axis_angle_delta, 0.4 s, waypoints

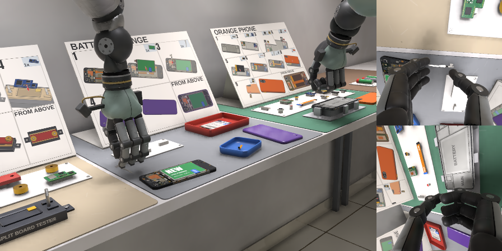R 517 -290 93, 50 -6 -86, -87 -1 -50, 0, tips 0 0 145, 23 11 108, 0 11 108, -23 11 108. L 482 338 35, 0 1 -100, 99 15 0, 39, tips 0 29 145, 23 -27 147, 0 -27 147, -23 -27 147. Camera -276 615 318, 83 -48 -27, -51 -86 -6

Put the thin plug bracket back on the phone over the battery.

right position: 0.0 0.0 0.0; rotation: 0.98 0.07 0.16 0.1; thumb: 0.0 0.0 0.0; index: 0.0 0.0 0.0; middle: 0.0 0.1 0.0; ring: 0.0 0.0 0.0
left position: 0.2 -0.1 -1.9; rotation: -0.14 0.93 0.33 0.9; gripper: 4.9; thumb: 0.0 0.5 0.0; index: 0.0 -0.6 0.0; middle: 0.0 -0.6 0.0; ring: 0.0 -0.6 0.0
